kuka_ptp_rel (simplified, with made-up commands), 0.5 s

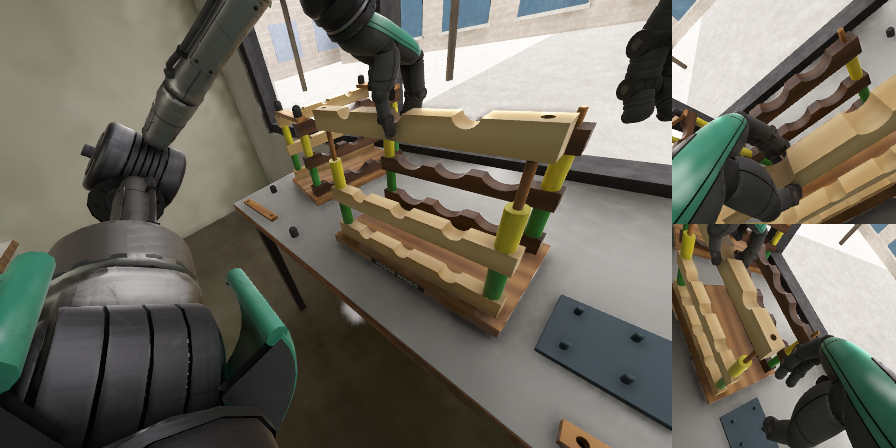R joints 151 29 -91 106 109 -72 45, 420 50 1123, 1 0 -100, 80 60 0, 41, tips 14 19 125, 24 75 125, 6 74 125, -10 40 66, -21 39 60. L joints 148 78 -94 118 92 -91 40, 465 299 1083, 0 0 -100, -100 -1 0, 22, tips 15 -28 124, 24 -65 126, 6 -65 125, -10 -43 56, -22 -41 51. Torso joints 146. Base. Head 50 28. Camera 172 70 1196, 43 68 -60, 74 -64 -20

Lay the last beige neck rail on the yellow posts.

L: PTP_REL {A1 -0.90, A2 0.75, A3 -0.27, A4 1.16, A5 -0.77, A6 0.90, A7 0.40}
L: GRIP(7.2)
